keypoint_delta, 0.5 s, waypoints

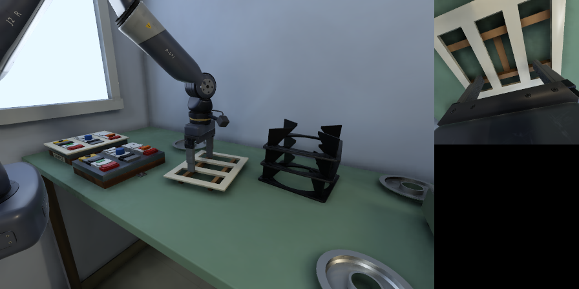R -47 251 589, 0 100 0, -40 0 -92, 110. Base. Camera 1085, 0 32 95, 100 -1 0

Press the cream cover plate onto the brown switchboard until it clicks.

R500504500489499472512499527 B500500500
